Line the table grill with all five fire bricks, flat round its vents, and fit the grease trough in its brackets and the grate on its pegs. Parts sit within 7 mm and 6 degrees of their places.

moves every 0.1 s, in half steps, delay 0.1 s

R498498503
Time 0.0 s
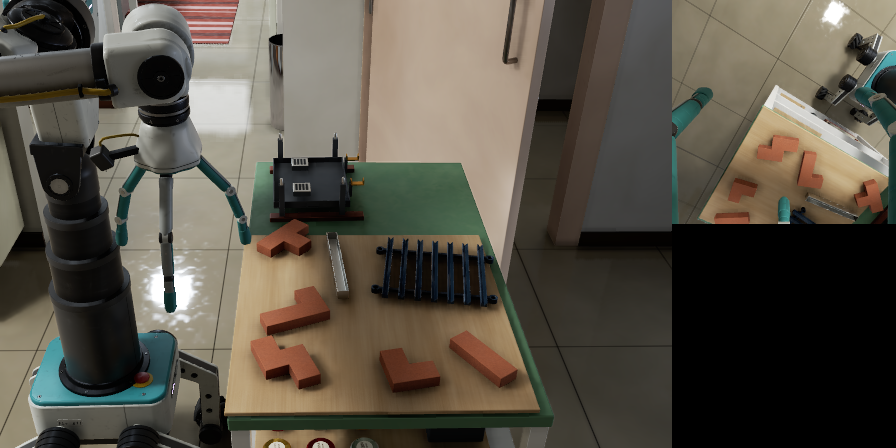C532 R450647460500600500497500600175t500404700i583548700m417548700e364580435

B502499506
B507497520
B512494534
B514494539
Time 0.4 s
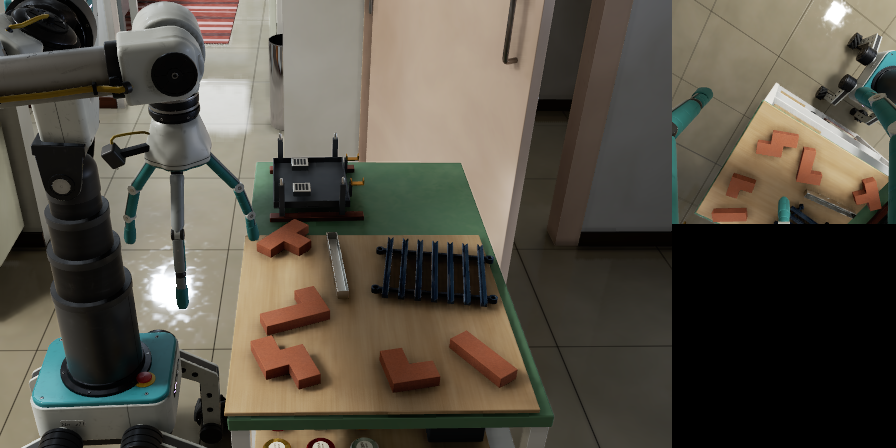C532 R457647463500600500492500600175t500404700i583548700m417548700e374580434

R503498500 B511495530
hold
hold
hold
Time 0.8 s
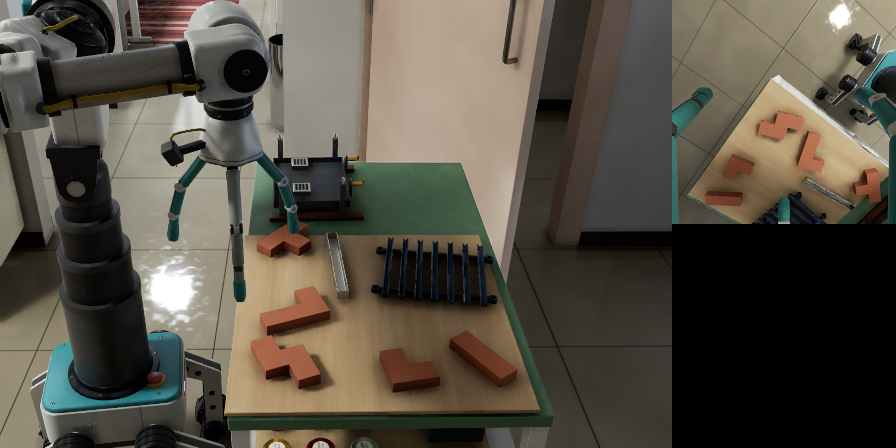C532 R467647466500600500486500599175t500404700i583548700m417548700e385580432

hold
hold
hold
hold
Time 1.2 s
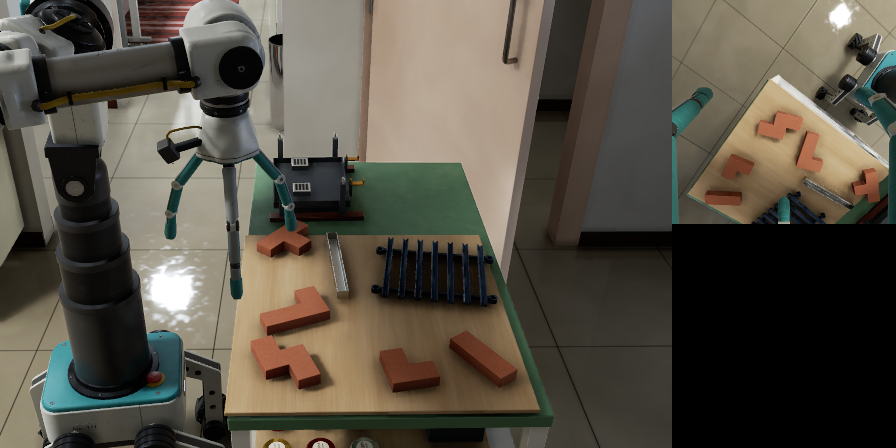C532 R466647466500600500486500599175t500404700i583548700m417548700e384580432

R502500501t500504500i496498500m504498500
R506504502500498500500t500510500i491495500m509495500
R520518503500494500500t500512500i490494500m510494500
R538532504500490500500t500511500i491494500m509494500
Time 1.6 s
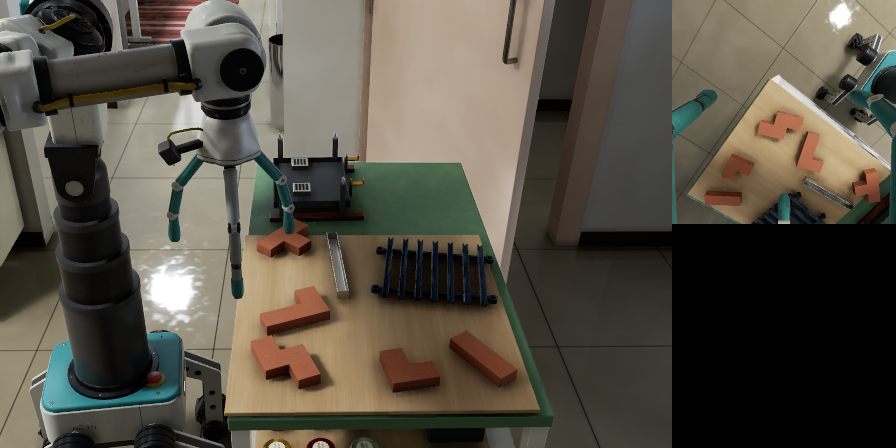C532 R468648466500600500485500599159t500414700i574543700m426543700e386580432

R560550503500484500500t500511500i490495500m509495500
R579562505500478500500t500511500i490495500m510495500
R592572505500474500500t500511500i490495500m510495500
R599574505498472499500t500511500i491494500m510494500
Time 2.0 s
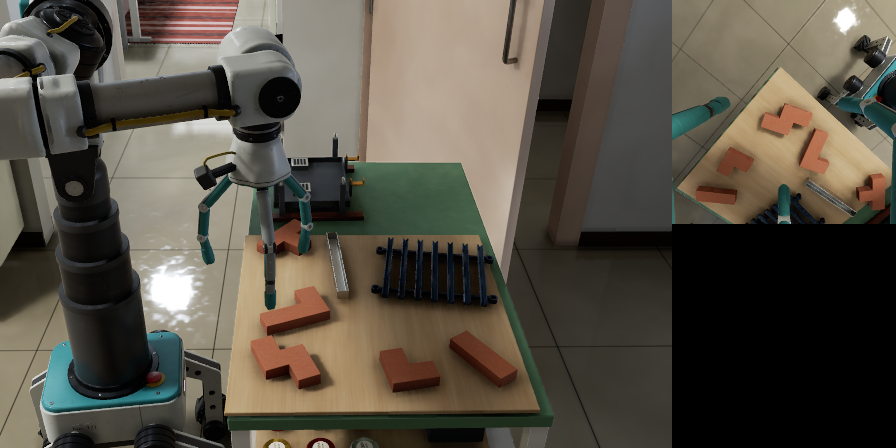C532 R480658466499600500474499597131t500428700i562536700m438536700e399586430

R602576505500472497500t500511500i491494500m509494500
R602576505500472497500t500511500i490494500m510494500
R602576505500472497500t500511500i490494500m510494500
R602576505498472499500t500511500i490494500m510494500
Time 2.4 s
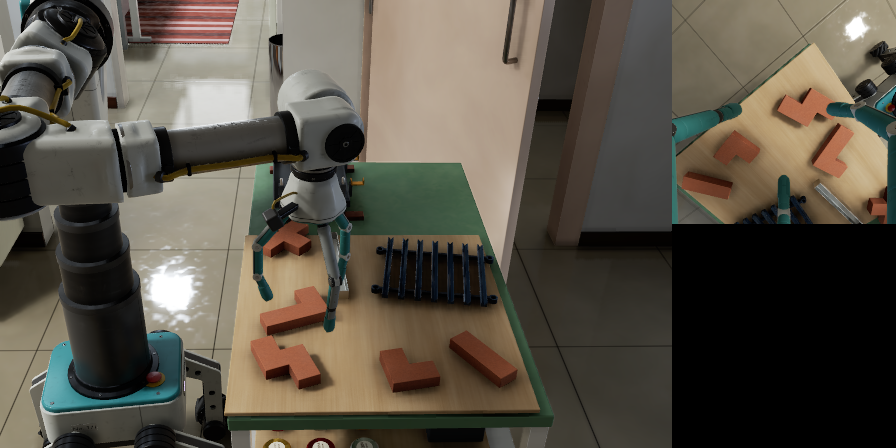C532 R498672467499600501458499591103t500443700i550529700m450529700e417598430

R605574505498472499500t500511500i490494500m510494500
R603574503498472499500t500512500i490494500m510494500
R599574505500472497500t500512500i490494500m510494500
R592572505500474497500t500503499i496498499m504498499e576554536
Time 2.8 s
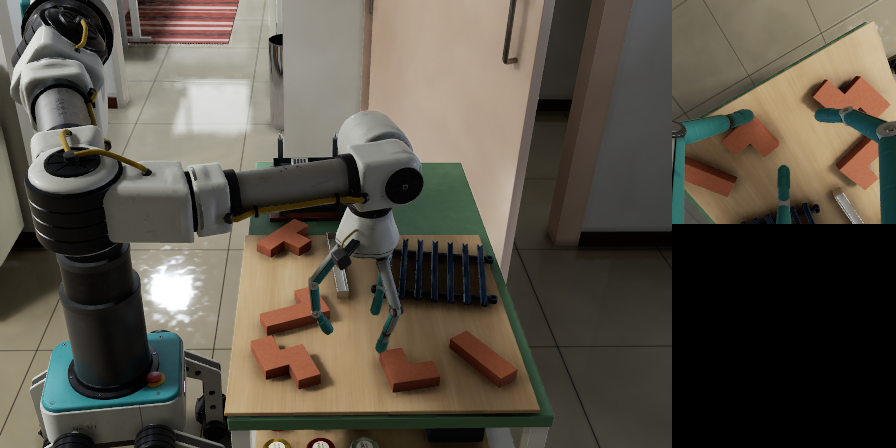C532 R516685467499600501444499583073t500458700i538521700m462521700e433611435

R579562505500478497500t500510498i487493498m513493498
R563550503498482499500t500503500i497498500m503498500
R540532503t500507499i492496499m508496499
R520518503500494497500t500498501i503502501m497502501
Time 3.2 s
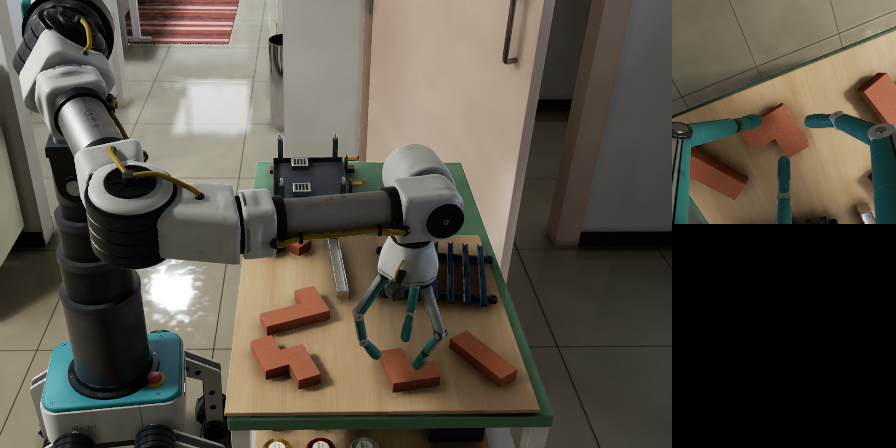C532 R528695467499600501435499576057t500464699i530517699m470517699e443617441

hold
R499500502
R499498502498500499500
hold
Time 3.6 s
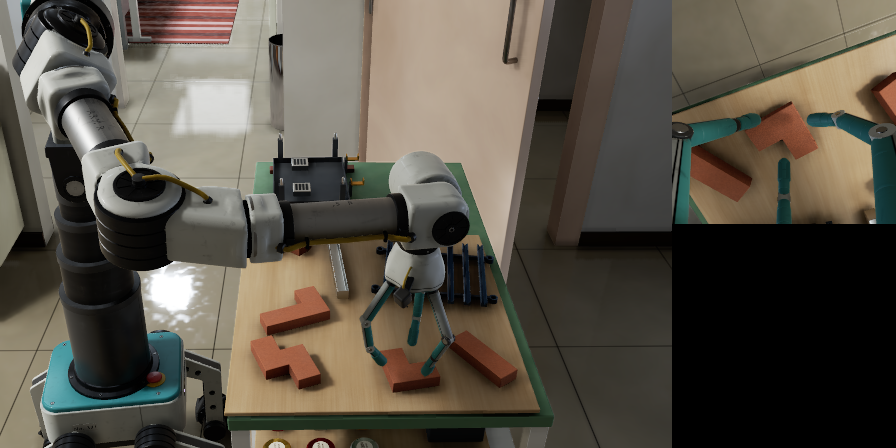C532 R529696467500600501434499575061t500463699i532519699m468519699e443618441

hold
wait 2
R496496502
R495494504
R495492504
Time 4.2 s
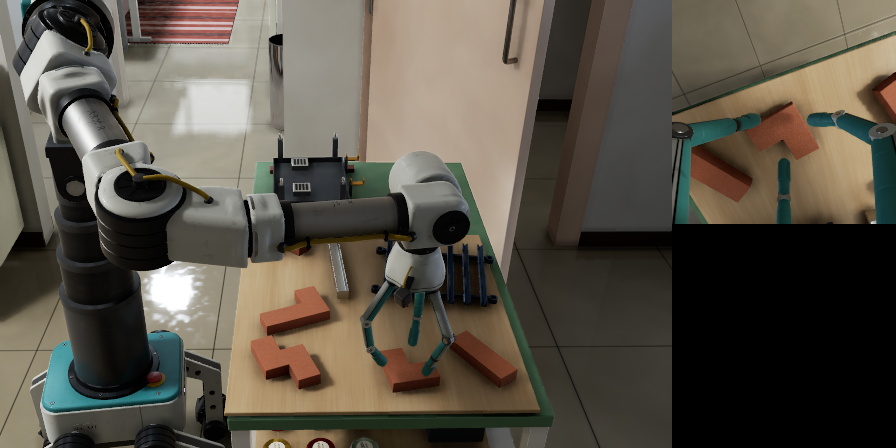C532 R529696467500600500434500575061t500463699i532519699m468519699e443618441

hold
hold
hold
R499504502
R499512502
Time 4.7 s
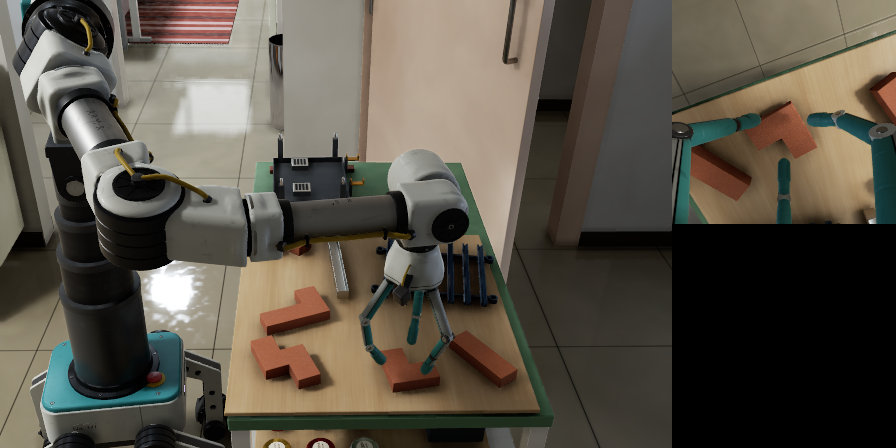C532 R529696468500600500434500575061t500463699i532519699m468519699e443617441

R499522502
R500530500
R499532502
R499532502t500503500i498499500m502499500
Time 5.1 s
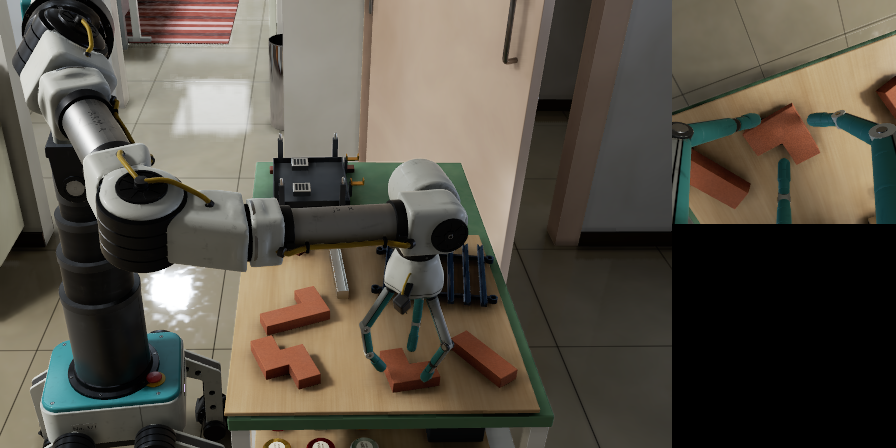C532 R529701467500600500434500575061t500463699i532519699m468519699e444619441

R496524502t500508500i493496500m507496500
R499516502t500512500i490494500m510494500
Rt500512500i490494500m510494500
Rt500503499i495497499m504498499
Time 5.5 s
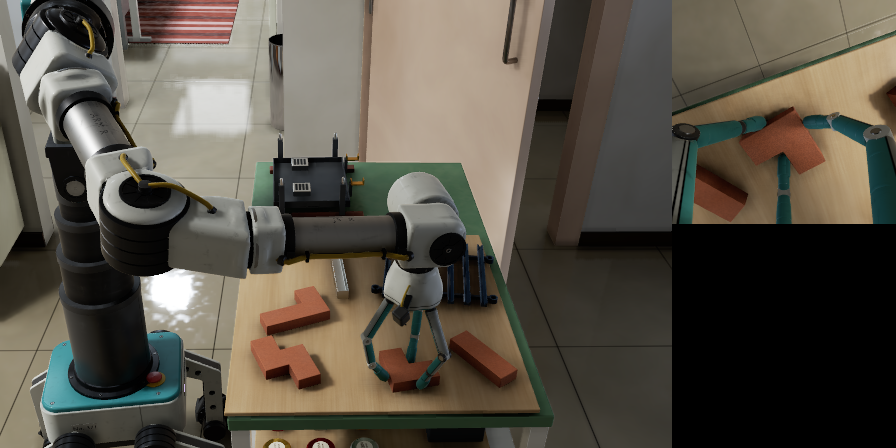C532 R529704467500600500434500575046t500472700i527516700m475514700e444620442

Rt500509497i485491495m512494496
Rt500516494i475485491m521489492
Rt500518494i474484490m524488491
Ri475485491m524489492
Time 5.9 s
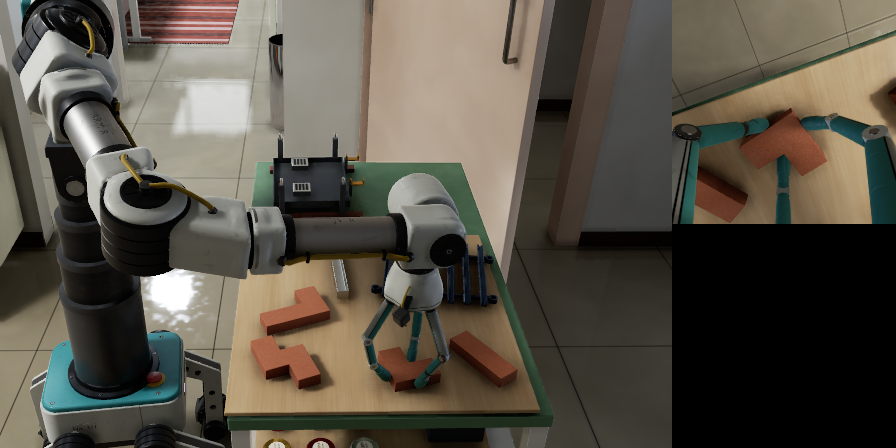C532 R529705468500600500434500575041t500474698i524514699m476513699e444620442

R496498502
hold
Rt500515496
hold
R499494502
R499486502
R498466506500498500500i475487492m524490492
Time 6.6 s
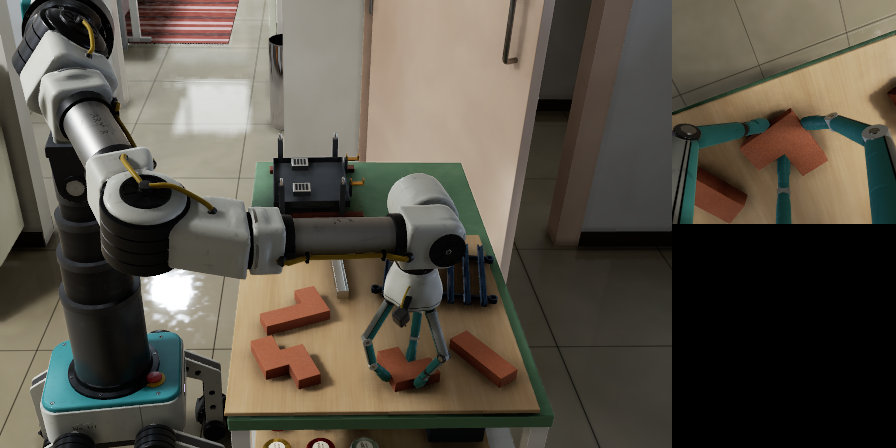C532 R529705468500600500434500575041t500474698i525514699m477513699e444620442

R496438512500496500500
R493412535501484498500
R488396569500468500500i474487491
R483392605500448500500
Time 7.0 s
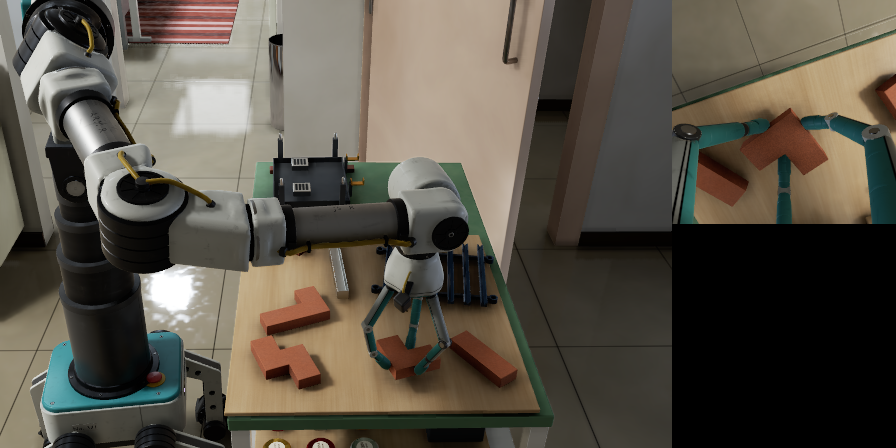C532 R528695470500600500430500572041t500475698i525514699m477514699e444617441

R477392636500434500500
R473402651500424500500
R471416659500422500500
R473440661500420500500
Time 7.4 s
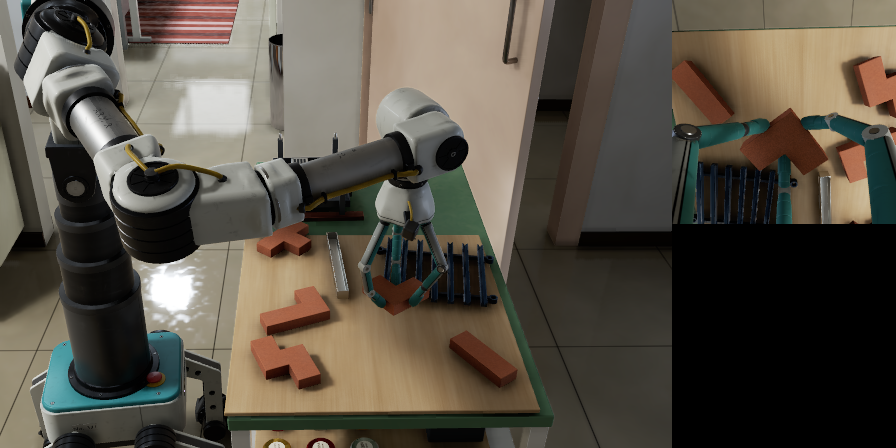C532 R525678493500600500408500540041t500475698i525514699m477514699e452617446

R472466662500420500500e572512558
R472484662502420501500i473488491m524490492e573514563
R470494661502420501500
R473496661502420501500
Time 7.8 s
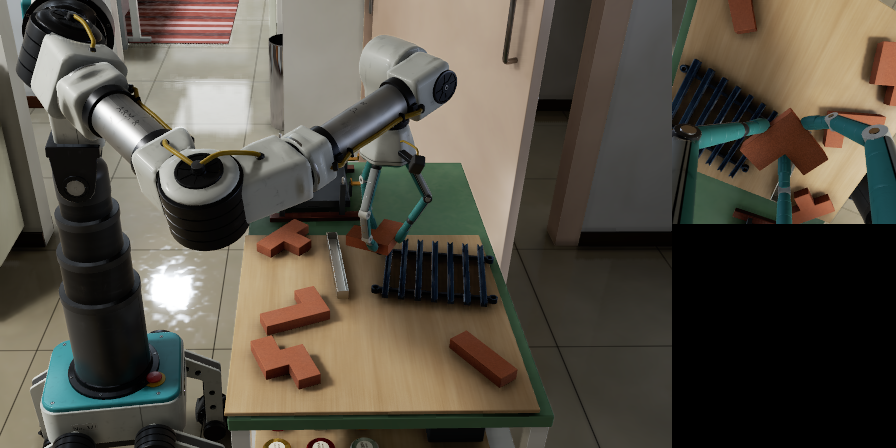C532 R521672520500600500400500494041t500475698i525514699m477514699e465619457

R471496659500420500500e575498583
R471496659500420500500e575490590
R470494661502420501500e572472590
R470496661502420501500e569478603
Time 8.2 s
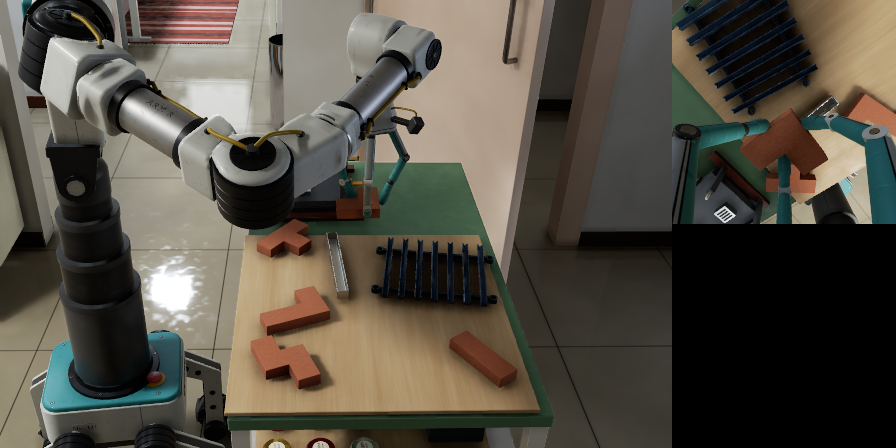C532 R516672547500600499414500449041t500475698i525514699m477514699e479618473

R473496661503422500500e563484611
R473498661501422498500
R471496659501422498500
R471500659500420500500
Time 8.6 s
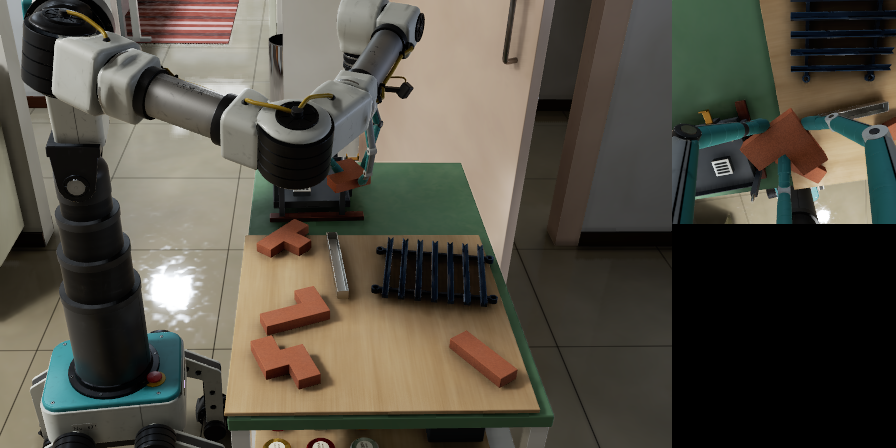C532 R512672574500600500447500415041t500475698i525514699m477514699e489616494

R471502659502420501500
R470508661502420501500i473488491m525491492
R470514661503420500500
R471520659501422498500
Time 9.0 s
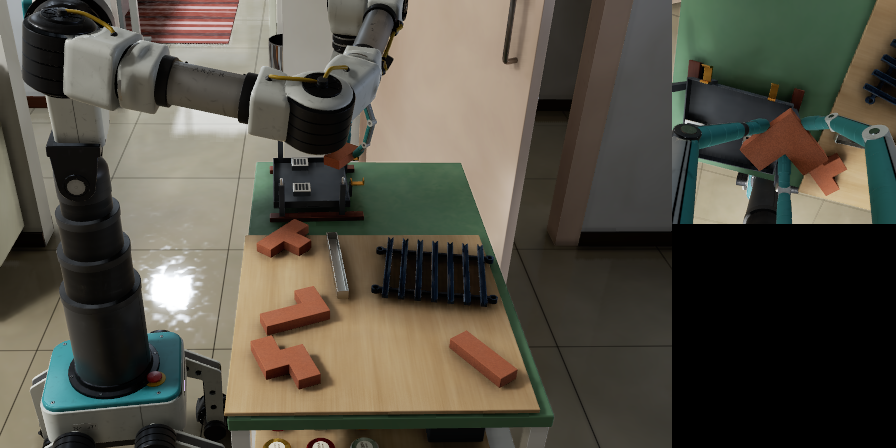C532 R507674602499600500491499400041t500475698i525514699m477514699e495615519

R473524653501424498500
R477522636501432498500
R480518608501446498500t501513497i473489491
R487512570501464498500
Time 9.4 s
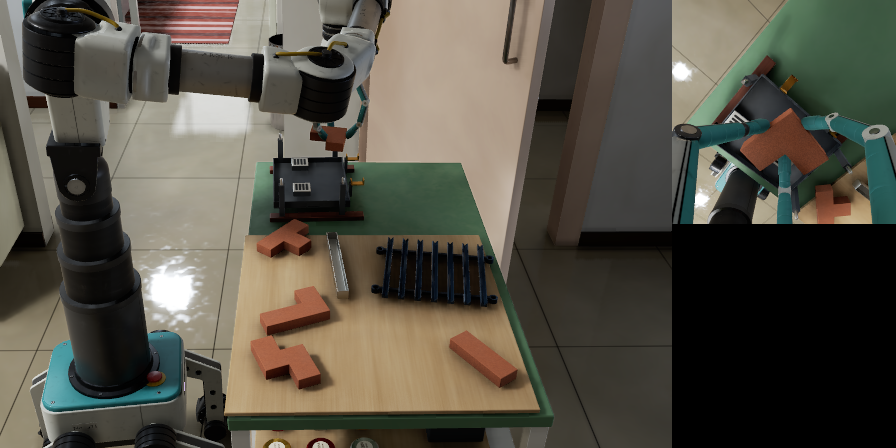C532 R503678627499600499534499406041t500475698i525514699m477514699e494615541

R492506537503480500500
R495502514
hold
hold
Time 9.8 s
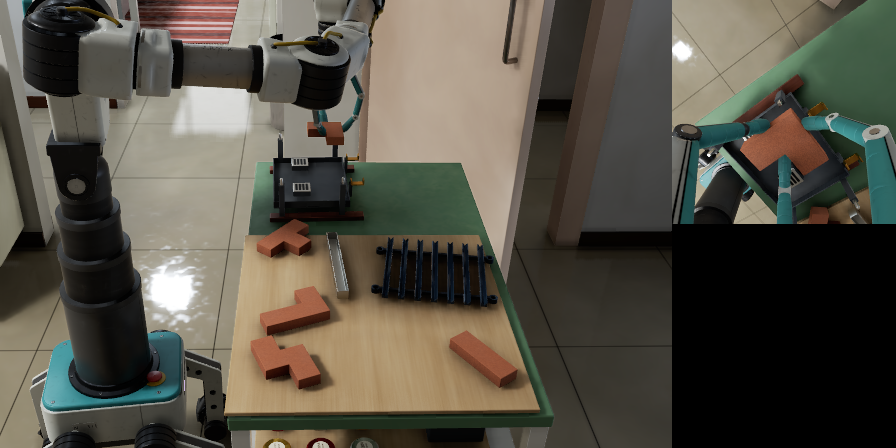C532 R502680633499600500546500411041t500475698i525515699m477514699e493615545

hold
R499496502498502499500
R502498501497504498500
R502502501496504495500
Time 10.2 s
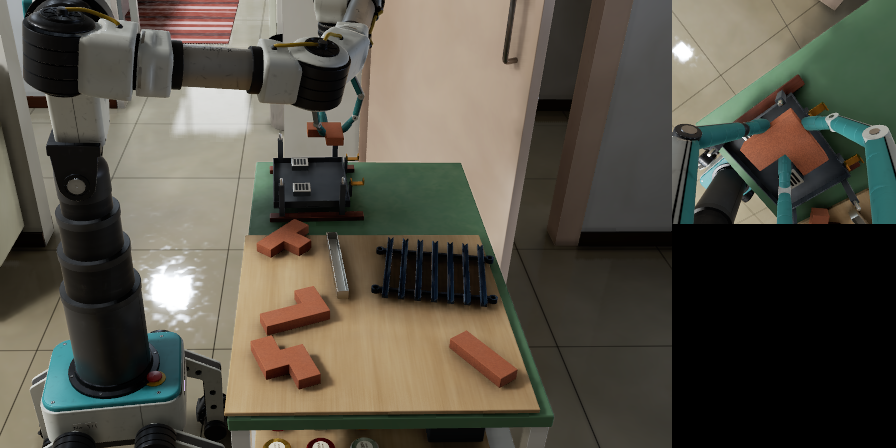C532 R502680633500600500545500411041t500475698i525515699m477514699e493615545

R500512503
R499526504497502498500
R498540503
R499550502t501512497i472489490
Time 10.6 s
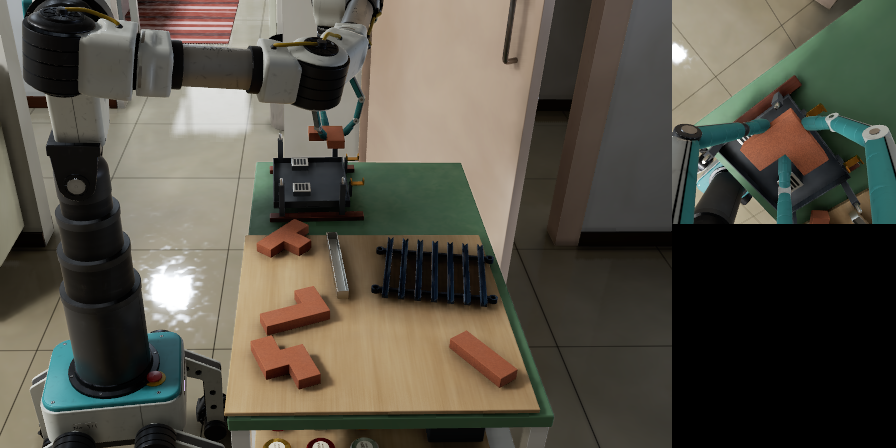C532 R503684634501600498543498410041t500475698i525515699m477514699e492616547

R499552502
R497546500
R497538500
R497526500
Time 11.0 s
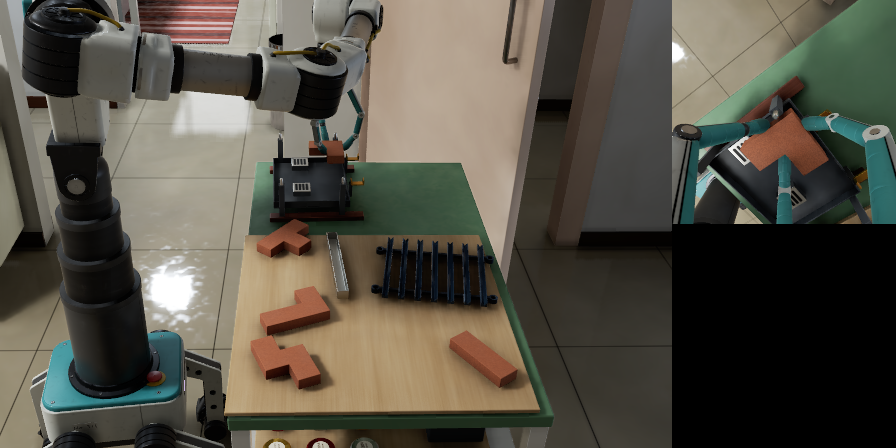C532 R503693634501600498543497410041t500475698i525515699m477514699e491620547

R499520502
R499516502
R498514503
R496512502
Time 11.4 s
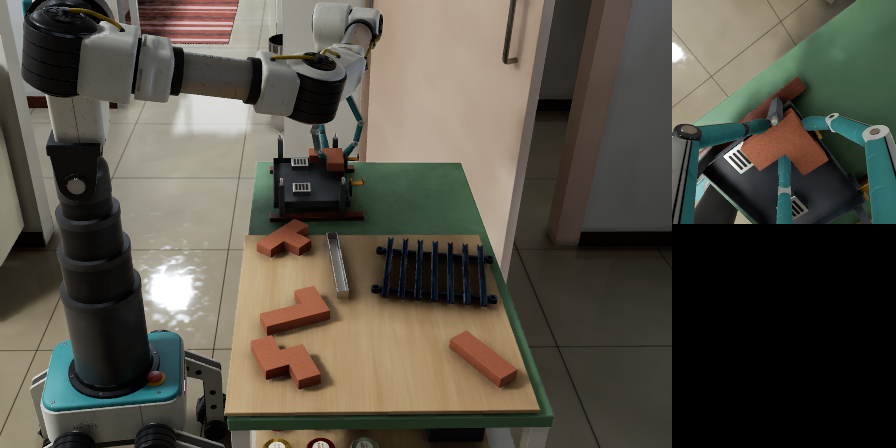C532 R503696634501600498543497410041t500475698i525515699m477514699e491622547

R497510500t501511497m525491491
R497506500
hold
hold
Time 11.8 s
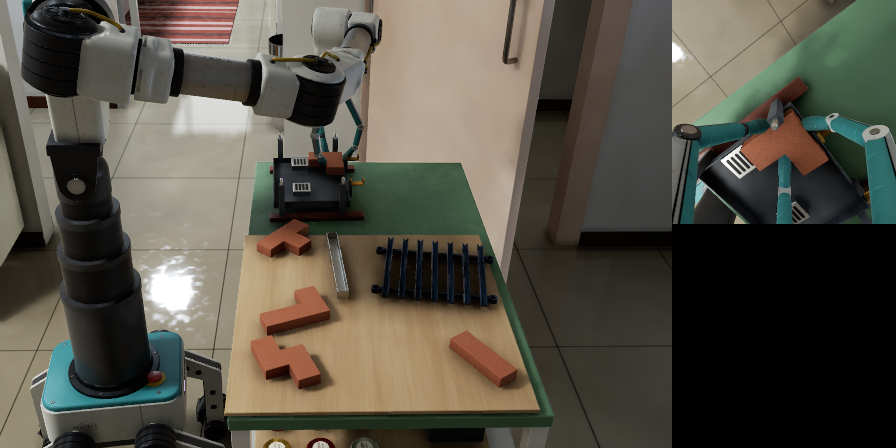C532 R503698634502600498543497410041t500475698i525515699m477514699e491623547

hold
R497500500t501508498i478492493m519494494
Rt500503499i493497498m507498498
Rt500499500i501500500m499500500
Rt500499500i501500500m499500500
R498490503t500498500i501501500m499501500
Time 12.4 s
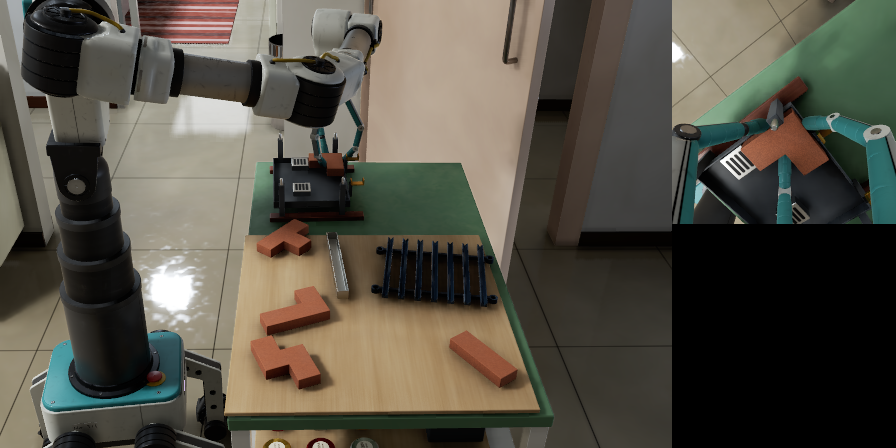C532 R503699633502600498543497410044t500474698i527516699m476515699e491623546

R499478502t500498500i501501500m499501500
R499452502t500496500i503502500m497502500
R498430496t500496501i502501500
R496410479500498500500t500493501i504502500m494503500
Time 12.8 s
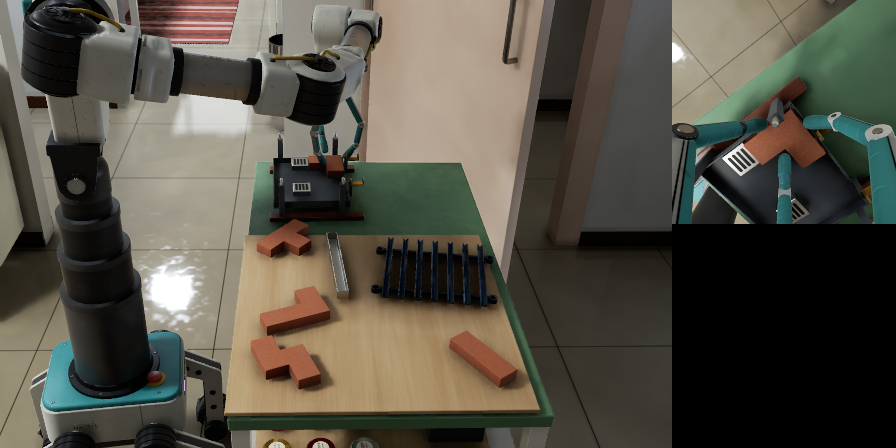C532 R503694633501600498543497410050t500470698i528517699m473516699e492620546

R492406454500494500500t500494501
R490418414500490500500e519472416
R488438380500488500500e516486384
R488464355499484502500t500499500
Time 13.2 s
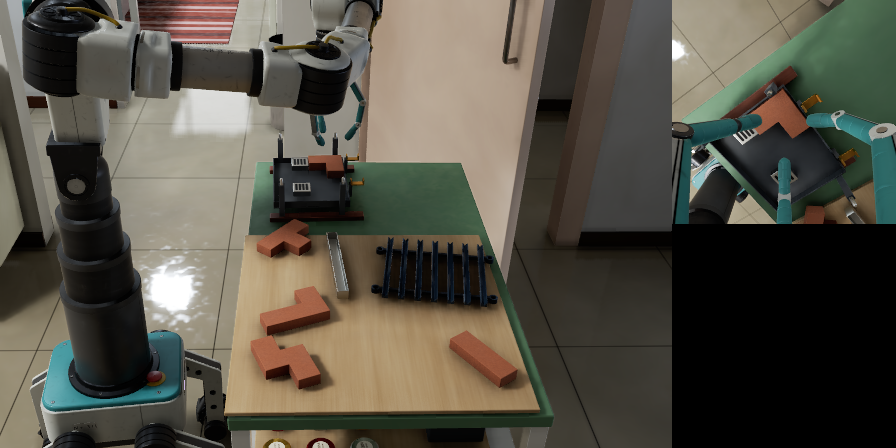C532 R502680624502600499547498412060t500464699i531518699m469519699e495614534

R486482343499484502500
R484494339499482502500
R483498341499482502500m499500501
R483498341499482502500
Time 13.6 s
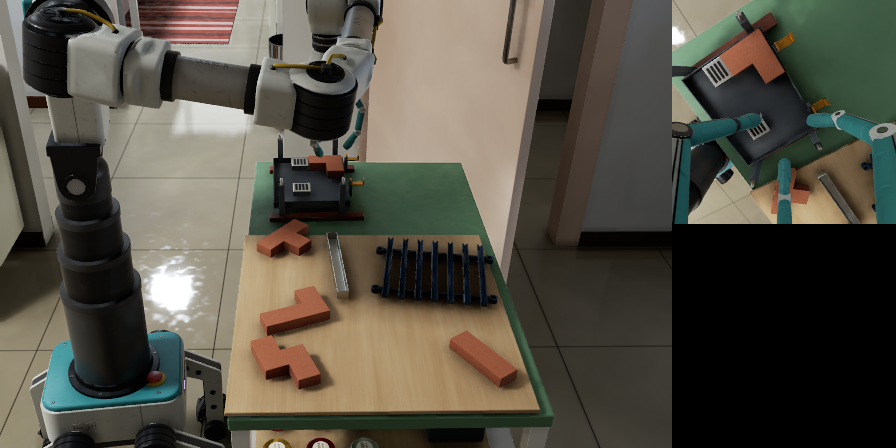C532 R500676598502600499555498417061t500463699i531518699m468519699e493615507

R483498341498482503500
R483498341498482503500
R485498342499482502500
R485498342499482502500
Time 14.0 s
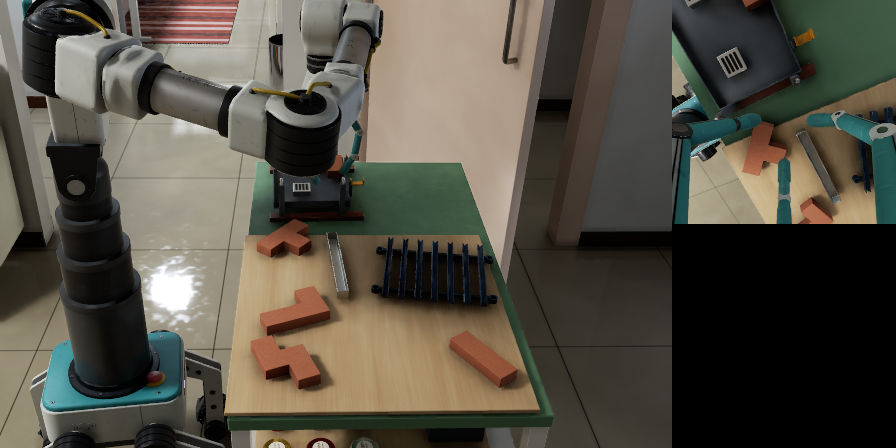C532 R498677570502600499564499423061t500463699i531518699m467519700e484614480

R483500341499482502500
R483506341499482502500
R486518341499484502500
R485542342500484503500
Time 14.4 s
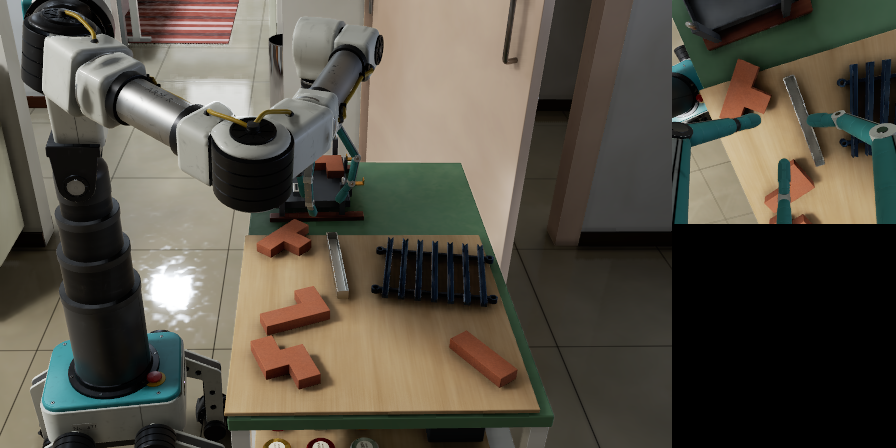C532 R495677543501600500572499430061t500463699i531518699m467519700e466612456

R485566345500484503500
R485580355499484502500
R488580375498486499500
R490560411498490499500
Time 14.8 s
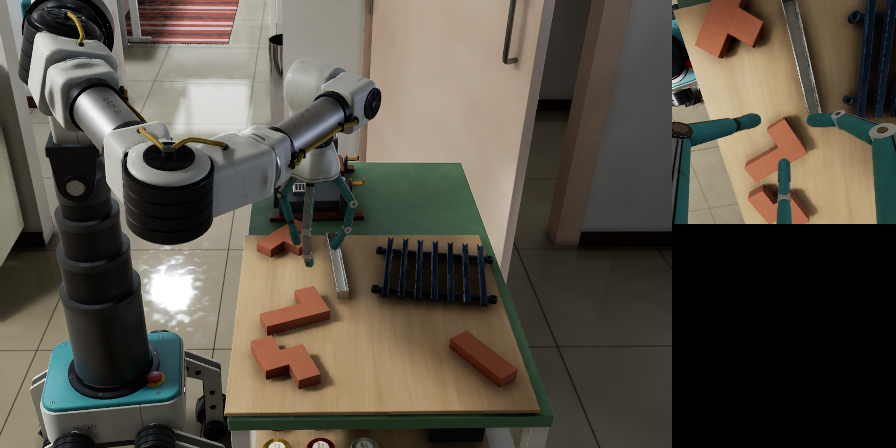C532 R493688516500600500578500437061t500463699i531518699m467519700e444611440

R495538448500494500500
R496516479
hold
hold
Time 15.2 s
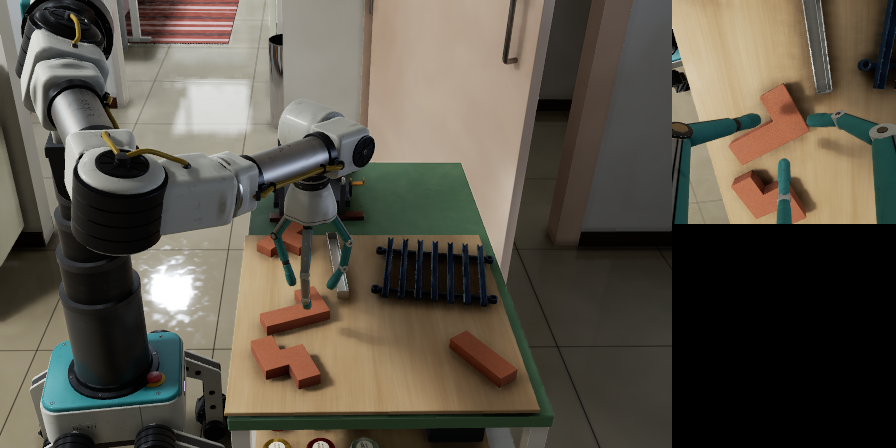C532 R492695507500600500580500440061t500463699i531518699m467519700e438610437

hold
R500504503
R502512501498500499500
R502524501
R502530501
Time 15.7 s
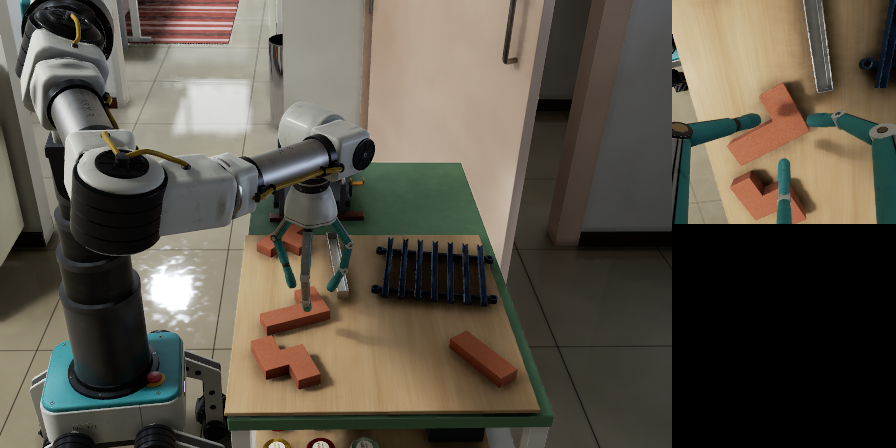C532 R493697507500600500580500440061t500463699i531518699m467519700e439611438

R499534502
R499532502t500502501i498499501m503498500
R499526502t500508501i494496501m508495500
R499516502t500512500i490494500m511494500
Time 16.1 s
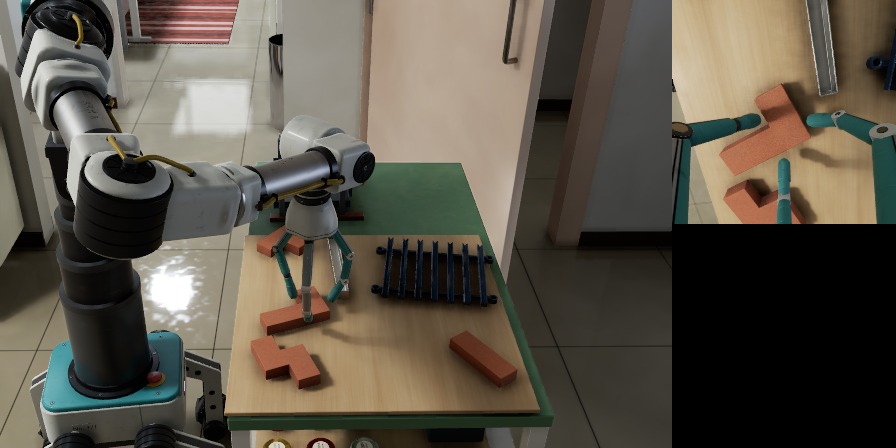C532 R493703507500600500580500440059t500464700i531518700m469518700e440613438

R499508502t500513500i489493500m511494500
Rt500505498i493496498m506496498
Rt500513495i481489493m519489493
Rt500522491i468481487m530483487
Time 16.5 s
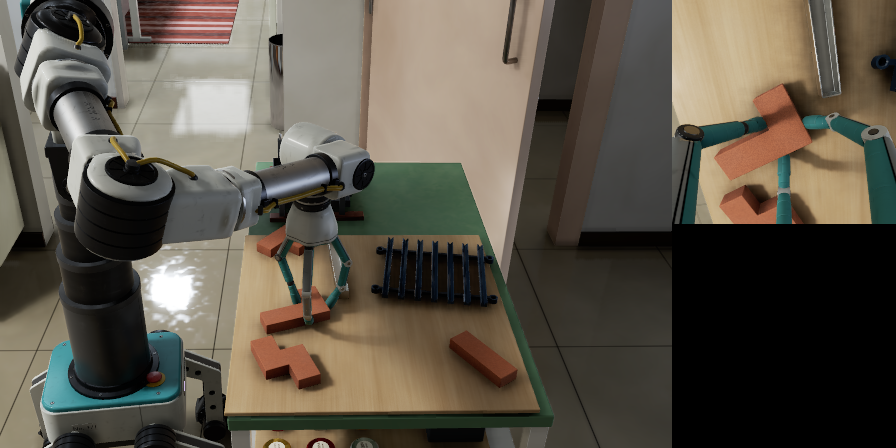C532 R493704507500600500580500440046t500472700i526515700m475514700e440613438

Rt500524492i467481487m532484488
Rt500522493
Rm530486489
Ri468480488m531486489
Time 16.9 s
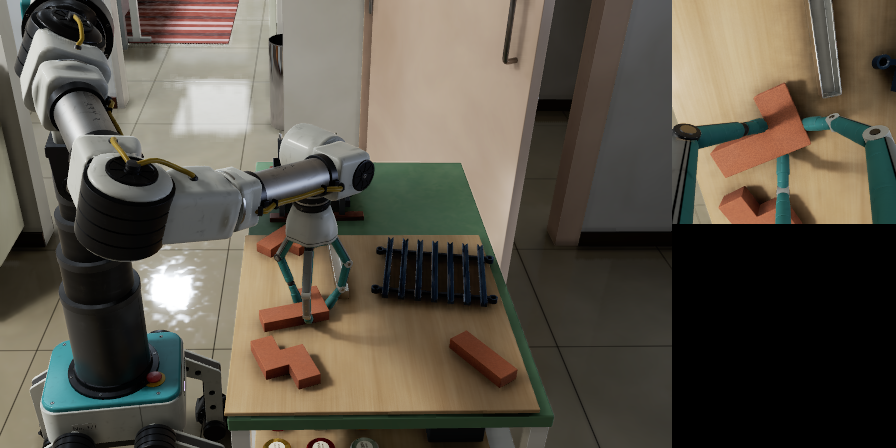C532 R493705507500600500580499440041t500474698i525515699m477512698e440613438

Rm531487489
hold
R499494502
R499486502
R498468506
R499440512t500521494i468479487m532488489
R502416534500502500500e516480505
